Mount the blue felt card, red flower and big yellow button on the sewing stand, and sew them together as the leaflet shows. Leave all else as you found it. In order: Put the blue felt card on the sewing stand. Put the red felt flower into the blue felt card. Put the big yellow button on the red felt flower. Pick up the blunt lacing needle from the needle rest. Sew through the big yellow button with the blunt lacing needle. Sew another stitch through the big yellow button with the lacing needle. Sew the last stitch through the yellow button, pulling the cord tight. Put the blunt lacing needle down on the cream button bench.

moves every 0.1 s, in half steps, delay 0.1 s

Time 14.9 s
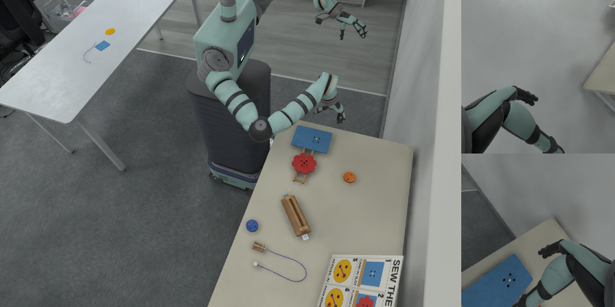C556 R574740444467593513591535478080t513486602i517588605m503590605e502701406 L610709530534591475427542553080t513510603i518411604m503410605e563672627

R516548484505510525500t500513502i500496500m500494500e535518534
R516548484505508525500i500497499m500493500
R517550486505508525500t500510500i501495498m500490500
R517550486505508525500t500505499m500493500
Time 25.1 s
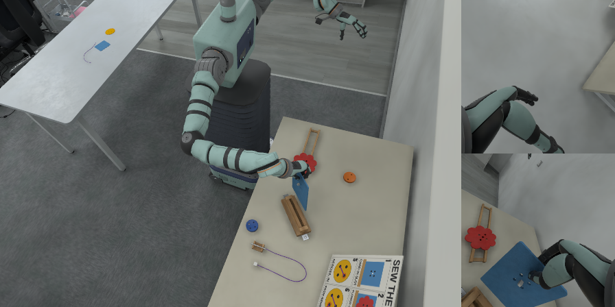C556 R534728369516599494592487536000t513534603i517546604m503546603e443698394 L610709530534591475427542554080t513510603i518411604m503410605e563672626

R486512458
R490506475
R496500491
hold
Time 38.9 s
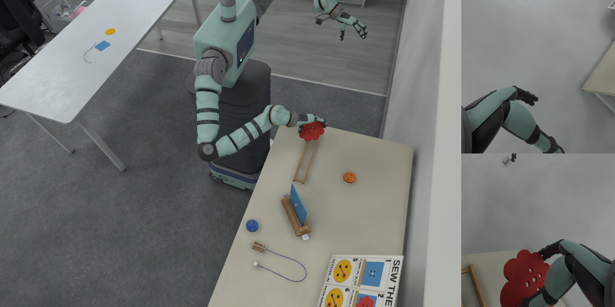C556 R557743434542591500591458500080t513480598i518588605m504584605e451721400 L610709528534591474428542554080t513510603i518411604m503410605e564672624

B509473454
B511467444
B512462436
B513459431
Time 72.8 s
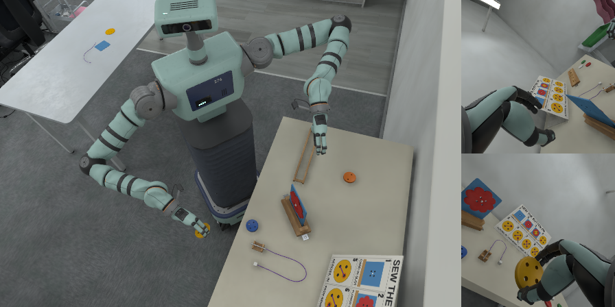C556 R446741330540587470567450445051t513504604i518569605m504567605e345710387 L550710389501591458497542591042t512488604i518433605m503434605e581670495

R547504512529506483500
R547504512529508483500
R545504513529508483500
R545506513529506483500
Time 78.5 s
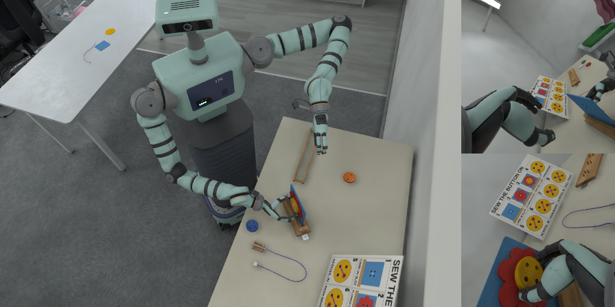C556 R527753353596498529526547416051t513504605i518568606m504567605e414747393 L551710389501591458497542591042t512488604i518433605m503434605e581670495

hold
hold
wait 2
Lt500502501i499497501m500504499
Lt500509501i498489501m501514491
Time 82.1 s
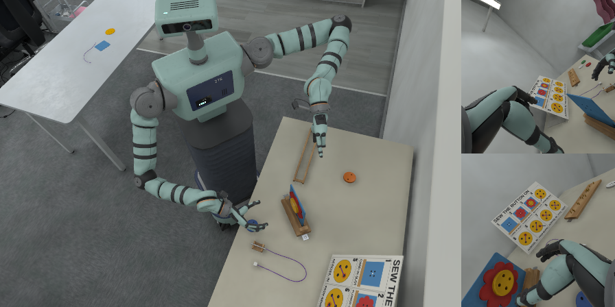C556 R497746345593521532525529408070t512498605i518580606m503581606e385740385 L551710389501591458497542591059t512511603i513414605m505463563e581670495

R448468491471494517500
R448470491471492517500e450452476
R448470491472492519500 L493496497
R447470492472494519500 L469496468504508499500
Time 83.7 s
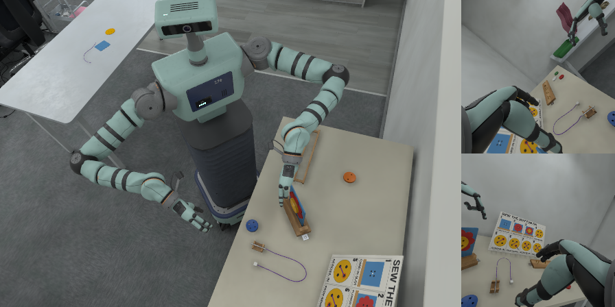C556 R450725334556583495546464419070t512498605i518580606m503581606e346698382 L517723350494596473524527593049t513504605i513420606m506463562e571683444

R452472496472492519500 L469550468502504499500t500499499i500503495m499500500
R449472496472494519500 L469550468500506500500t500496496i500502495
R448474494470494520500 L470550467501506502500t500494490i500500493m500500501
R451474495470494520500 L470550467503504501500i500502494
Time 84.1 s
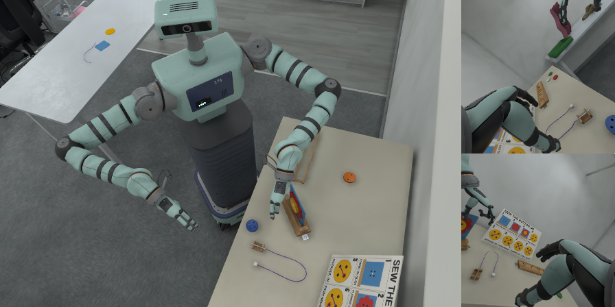C556 R438719332545587478556454431070t512498605i518580606m503581606e339684388 L510734342493597475528526592043t513499603i513424602m505463562e564690436

R454476497473496518500 L470548467502504499500t500496492i500504494
R473484499483496511500 L472548469502504499500t500496494i500504494
L472548469502504499500t500495495i500504494
L472550466500506500500i500504496
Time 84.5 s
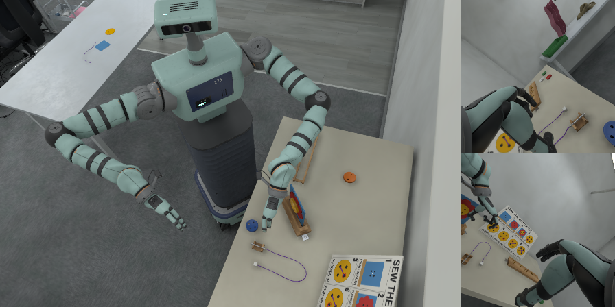C556 R430716330537587466563450441070t512498605i518580606m503581606e336672394 L503746335493597478532523592034t513492593i513429594m505463563e555696428

L472550466500506500500t500496498i500505498
L472548469502504499500t500496499i500505500
R499496506 L474548472502504499500t501494499i501505500
L480550477t501495500i501505500
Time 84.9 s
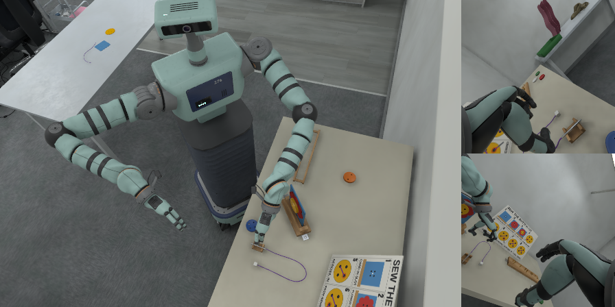C556 R430716330537587466563450441070t512498605i518580606m503581606e336672394 L496757327492598481536521591025t513487590i513435591m505463563e543702421

L487550485500502500500t501494500i501505500
L496550493t501492500i500505500
L500546500i500505500
L502528503t500501500i500504500
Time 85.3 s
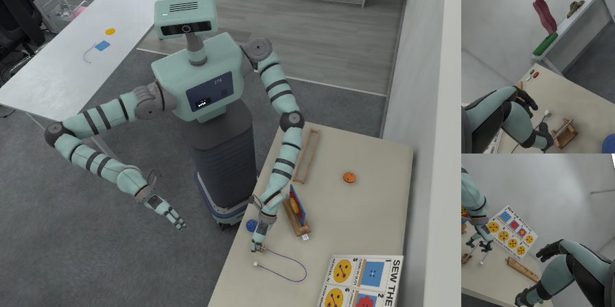C556 R430716330537587466563450441070t512498605i518580606m503581606e336672394 L493769323492598482538520590014t514479590i514441591m505463563e532708418

L502508503t500501500
Lt500499500
Lt499500500
Lt500498499i501504499m500500499
Lt500499500i500501500m500501500
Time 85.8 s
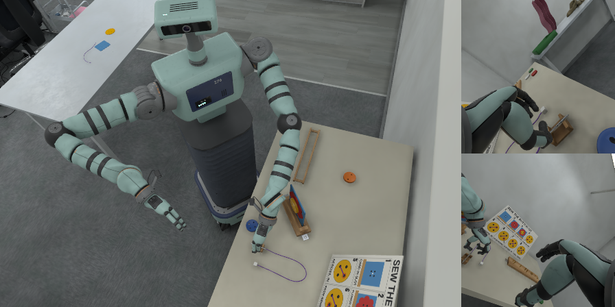C556 R430716330537587466563450441070t512498605i518580606m503581606e336672394 L493772323492598481538521590012t514478590i514444591m505463563e529711418

Lt500498500i500502500m500500499
Li499499501m500500501
hold
Li500499500
hold
Lt500501500
R502496506
L502496506
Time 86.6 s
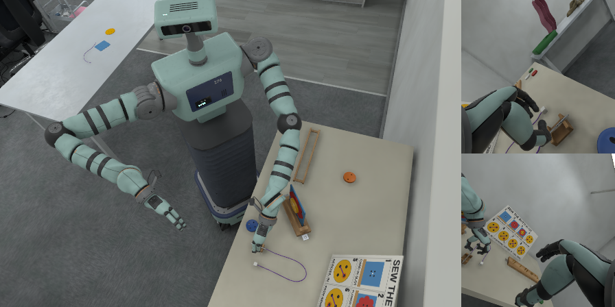C556 R430716330537587466563450441070t512498605i518580606m503581606e336672394 L493772323492598481537521590009t514476590i515445591m505464563e529711418

Lm500500499
R501496504
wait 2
Ri499501500m500499499
Rt500498500i498503500m500486497
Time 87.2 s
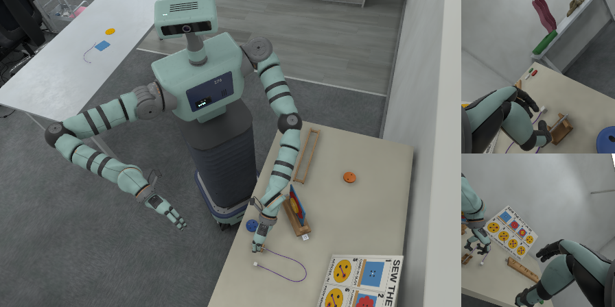C556 R430716331537587466563450441070t512498605i518581606m503581606e336672394 L494772323492598481537520590010t514477590i515445591m505464562e530711418

Rt500495499i496505499m500468486
Rt500493499i496506498m501461467
Rt501493499i497505499m502473463
Rt500496499m501488477
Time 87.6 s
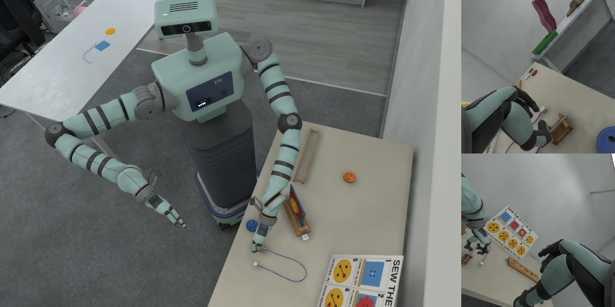C556 R430716331537587466563450441059t512492604i514587604m504542581e336672394 L494772323492598481537520590010t514477590i515445591m505464562e530711418

hold
Rm500499495
hold
hold
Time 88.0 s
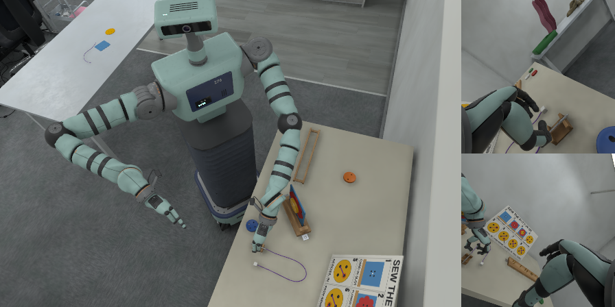C556 R430716331537587466563450441060t512490603i513589604m505536564e336672394 L494772323492598481537520590010t514477590i515445591m505464562e530711418

hold
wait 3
L501510504t501499500
L502524506t501500500
L503528505t500498499i500502499
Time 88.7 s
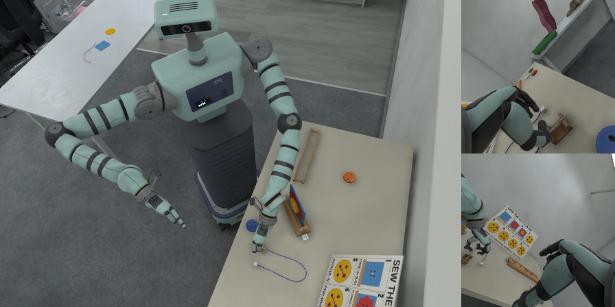C556 R430716331537587466563450441060t512490603i513589604m505537563e336672394 L494773324492598481537520590010t514477590i515445591m505464562e529711418

L502524503t500501500i499500500
L501518504t500498500i500502500
L501512504t500500501i500500501e478504500
L501510504e478502500
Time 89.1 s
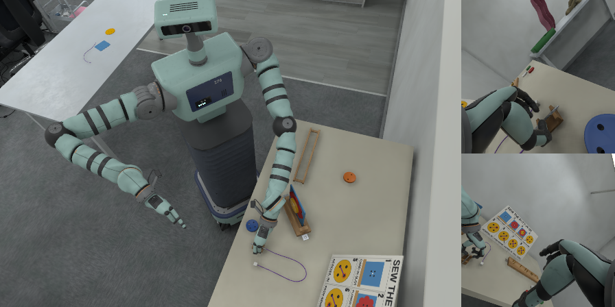C556 R430716331537587466563450441060t512490603i513589604m505537563e336672394 L494779324492598481538520590009t514476590i515445591m505464562e525715419

L501508504
hold
L501498504
hold
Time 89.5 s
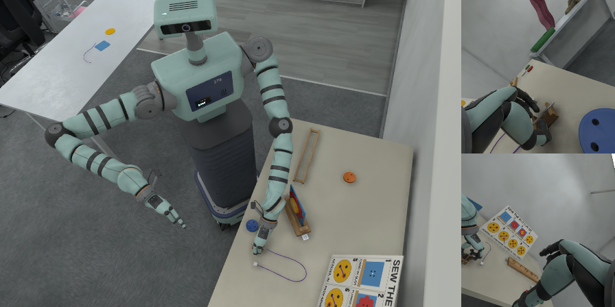C556 R430716331537587466563450441060t512490603i513589604m505537563e336672393 L494782324492598481537521590009t515476591i515446592m505464562e522716419

Lt500495500i500505500
hold
Li501506500
Li501506500
Li501506500
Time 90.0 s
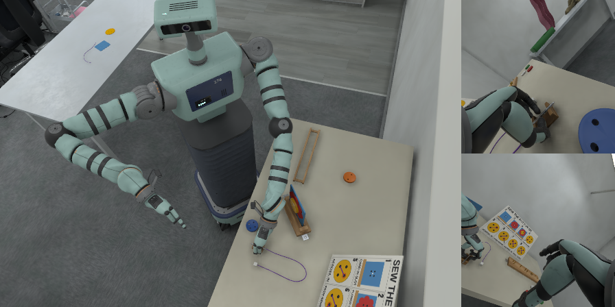C556 R430716331537587466563450441060t512490603i513589604m505537563e336672393 L494782324492598481537521590002t515472591i515450592m505464562e521716419

Lt500498499i501506499
Lt500496500
Lt500500499i500501499
Lt500499498i500503498
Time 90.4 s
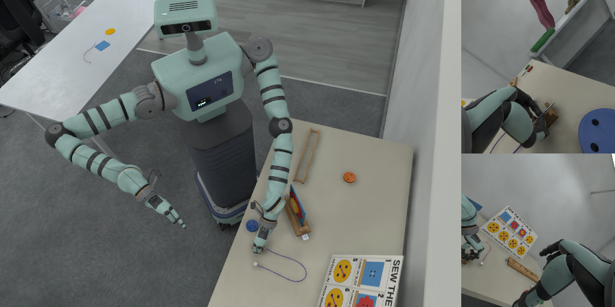C556 R430716331537587466563450441060t512490603i513589604m505537563e336672393 L494782324492598481537520590000t515470591i516456592m505464562e521716419

Lt501496497i501505497m500500497
Lt501496498
Lt501496499m500500497
Lm500500497
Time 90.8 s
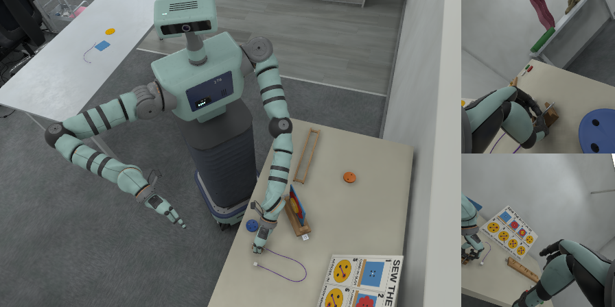C556 R430716331537587466563450441060t512490603i513589604m505537563e336672393 L494782324492598481537520590000t515469589i517457591m505464559e521716419

hold
Lm500500497
hold
L501494504
L501490504m500500498
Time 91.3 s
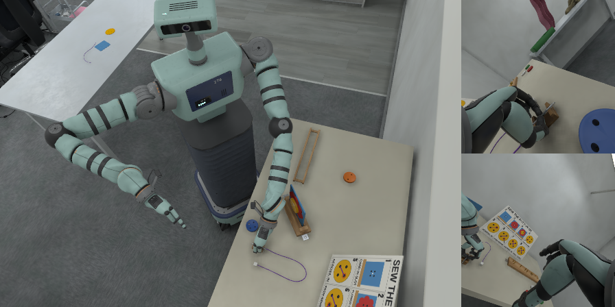C556 R430716331537587466563450441060t512490603i513589604m505537563e336672393 L494782324492598481537520590000t515469590i517457591m505463555e521716419

L501480504
L501464504
L501448504
L502438506
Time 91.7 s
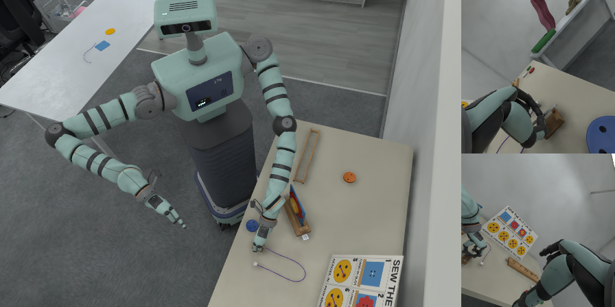C556 R430716331537587466563450441060t512490603i513589604m505537563e336672393 L494776323492598481537520590000t515469590i517457591m505463554e525713418

L500434507m500499501
L502434511498498501500
R508496504500504500500t500503501i499498501 L507438522496496501500
R535500505504508502500 L512448540493494500500
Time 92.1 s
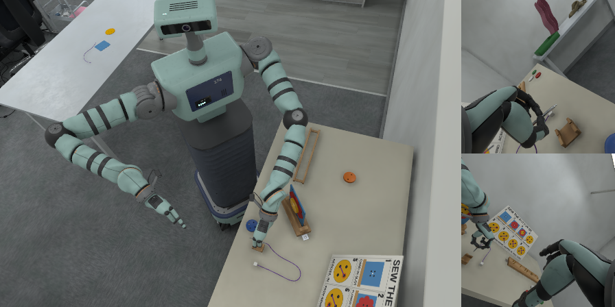C556 R430716331536587466563450440060t512490603i513589604m505537563e336672393 L494763325493598480536522591000t515469590i517457591m505463555e535706419

R563502508508512504500t500505502i500495502 L520458559489490502500
R579502510508514504500t500510502i500490502m500500499 L526466571485486503500
R579502510506514506500t500505500i500496500m501500500 L530472581482482502500
R576502509507514507500t500503499i500497498 L530472584481482503500
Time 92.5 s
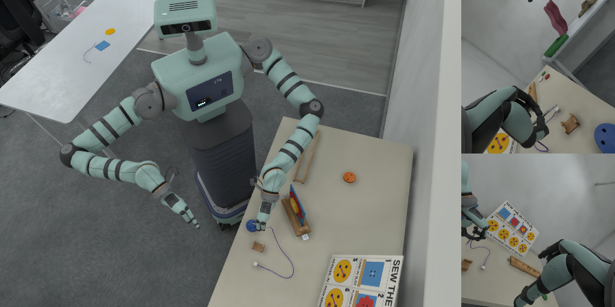C556 R444717332531589468558455432049t512497605i513580606m505537562e343687383 L499754337494595470528531591000t515469590i517457591m505463555e551706428

R574502510509514506500i500498495 L530472584481482503500
R573502509508514504500i500497494 L530474584482482502500
R573504509506514506500t500501496i500497494 L530474584482482502500
R575504507506514506500t500503494i500497495m499500500 L530474584481482501500
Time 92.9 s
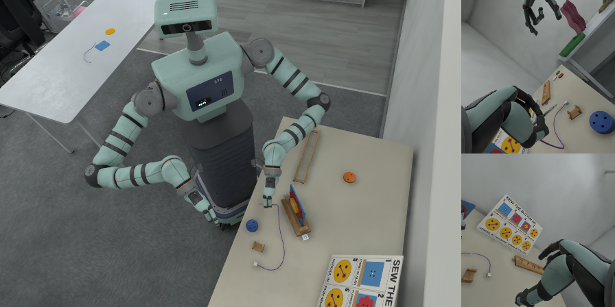C556 R460719333524593471552462424045t513499604i513576600m506536563e361700370 L506748355498589455514545588000t515469590i517458591m505463555e561718447

R575502507508514504500t500507490i500496494 L530476581481482501500t500496498i500504498m500500498e519534581
R573502509506514506500t500504493i500496494 L533480577482482502500e515528579
R573502509506514506500t500504494i500496496 L537484569482482502500e509524578
R572502507508514504500t500504495i500496498 L544492555484484501500
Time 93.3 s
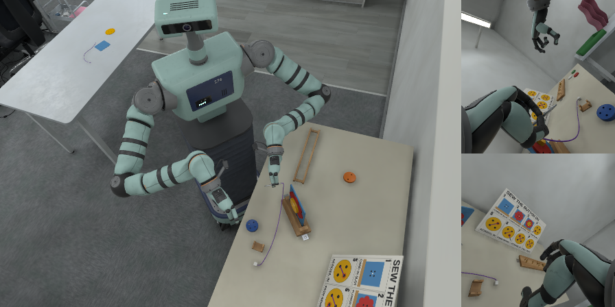C556 R477720335517595474545469416035t513505595i513571593m505536562e384705362 L513742372503582443502557582000t515469590i516458591m505463553e566725465

R572502507508514504500t500505496i500495499e595496491 L551500540486486500500
R574504506506514506500t500505498e594492497 L560510525486486500500
R574504506508512504500t500505499i500495500 L570518511487486499500
R571504505508512504500t501505500i501495500 L577524499488488501500
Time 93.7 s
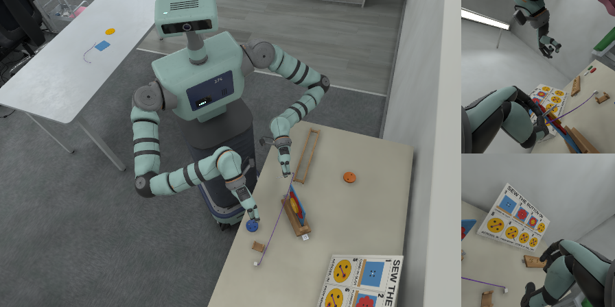C556 R494722336510597479537476410027t513511591i513566592m505536562e405705360 L526743379509575435493566575000t515469590i516458591m505463553e568727481

R569504506507512503500t501505500i501495500 L575526490488488501500e501502531
R566506509504510502500i501495500 L570526486490488499500
R561508512503508501500i500496500 L559524480491490501500
R555508514t500502500 L539520472491492501500
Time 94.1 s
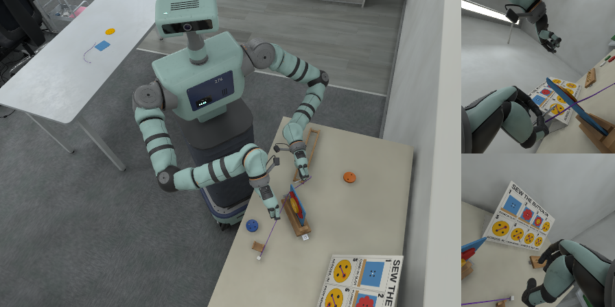C556 R509724338505598483530482406019t514516591i514559592m505536562e425703363 L542749376514570430486572569000t515469590i516458591m505463553e568728488

R553508515502502499500t500502500i500498500 L519516463493494500500
R552510516t500504500 L503514457494494499500
R550510517499500498500t500504500i500498500 L495512453494494499500e477524455
R549510515i500499500 L493512454496494501500e477520455
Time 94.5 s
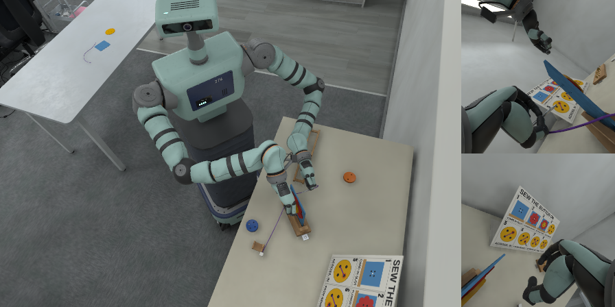C556 R522726341504599484529483406014t514520591i514557592m505536562e438701368 L546753367517566427483575564000t515469590i516458592m505463553e564733484

R543508514t500502499i500496499m500500499 L493508461496496501500e479518461
R523502509i500499500m501500500 L493504478
R505498504t500502499i500497499 L496498493
Rt500499500i500501500m500500501
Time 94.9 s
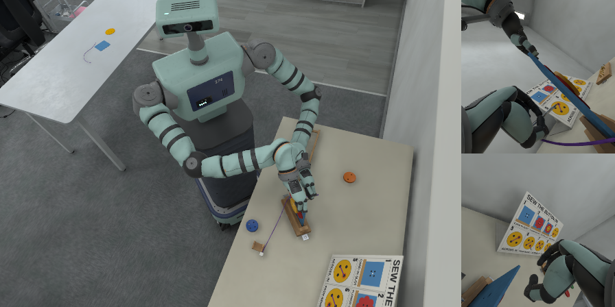C556 R530728344504599483529483406010t514523590i514555591m505536562e446699373 L546756360519564426481577562000t515469590i516458592m505463553e560737476

Rt501500500i500501500
hold
hold
hold
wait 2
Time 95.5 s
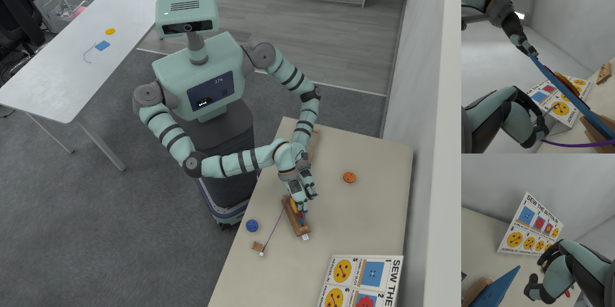C556 R530728344505598483529483406010t515523590i515556591m505536563e446699373 L546756360519564426481576562000t515469590i516458592m505463553e560737476

R494496499 L494496499
hold
R496498501 L496498501
R496498501
hold
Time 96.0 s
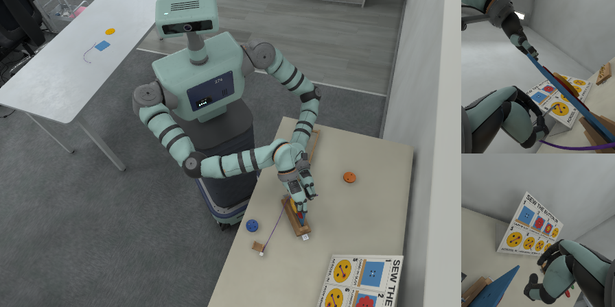C556 R530728343505598483529483406010t515523590i515556591m505536563e446700373 L545756360519564426481576562000t515469590i516458592m505463553e559737476

hold
L494494499499508503500
L489494498499520506500
L487494499497526507500
